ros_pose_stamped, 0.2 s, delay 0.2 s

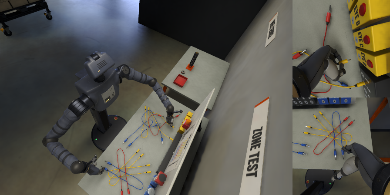R 347 -385 137, -28 58 -77, 85 -23 -48, 96, tips 15 -12 123, 21 106 124, 4 106 125, -13 107 122, -28 104 102. L 661 258 52, 50 -66 -56, 7 -61 79, 1, tips 18 -35 106, 19 -56 108, 7 -45 63, -10 -43 56, -22 -42 51. Base. Camera 638 -401 1311, -25 52 -82, 82 57 11
right_pose: {position: {x: 0.3466, y: -0.3851, z: 0.1371}, orientation: {x: -0.783, y: -0.521, z: -0.048, w: 0.337}}
right_gripper: {position: 0.0960}
right_thumb: {thumb_x: 0.0150, thumb_y: -0.0121, thumb_z: 0.1231}
right_index: {index_x: 0.0211, index_y: 0.1057, index_z: 0.1242}
right_middle: {middle_x: 0.0040, middle_y: 0.1064, middle_z: 0.1253}
right_ring: {ring_x: -0.0125, ring_y: 0.1068, ring_z: 0.1216}
right_little: {little_x: -0.0282, little_y: 0.1044, little_z: 0.1022}
left_pose: {position: {x: 0.6606, y: 0.2577, z: 0.0524}, orientation: {x: 0.870, y: 0.146, z: 0.220, w: 0.416}}
left_gripper: {position: 0.0010}
left_thumb: {thumb_x: 0.0178, thumb_y: -0.0346, thumb_z: 0.1058}
left_index: {index_x: 0.0185, index_y: -0.0563, index_z: 0.1077}
left_middle: {middle_x: 0.0066, middle_y: -0.0448, middle_z: 0.0627}
left_ring: {ring_x: -0.0101, ring_y: -0.0434, ring_z: 0.0557}
left_little: {little_x: -0.0219, little_y: -0.0418, little_z: 0.0506}
base: {forward: 0.0000, left: 0.0000, turn_left: 0.000}

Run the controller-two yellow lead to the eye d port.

right_pose: {position: {x: 0.3463, y: -0.3850, z: 0.1372}, orientation: {x: -0.783, y: -0.521, z: -0.048, w: 0.337}}
right_thumb: {thumb_x: 0.0149, thumb_y: -0.0120, thumb_z: 0.1231}
right_index: {index_x: 0.0211, index_y: 0.1056, index_z: 0.1243}
right_middle: {middle_x: 0.0039, middle_y: 0.1063, middle_z: 0.1253}
right_ring: {ring_x: -0.0126, ring_y: 0.1067, ring_z: 0.1216}
right_little: {little_x: -0.0282, little_y: 0.1043, little_z: 0.1022}
left_pose: {position: {x: 0.6638, y: 0.2586, z: 0.0513}, orientation: {x: 0.870, y: 0.147, z: 0.221, w: 0.415}}
left_gripper: {position: 0.0000}
left_thumb: {thumb_x: 0.0178, thumb_y: -0.0396, thumb_z: 0.1038}
left_index: {index_x: 0.0195, index_y: -0.0503, index_z: 0.1046}
left_middle: {middle_x: 0.0066, middle_y: -0.0449, middle_z: 0.0627}
left_ring: {ring_x: -0.0102, ring_y: -0.0436, ring_z: 0.0555}
left_little: {little_x: -0.0214, little_y: -0.0416, little_z: 0.0511}
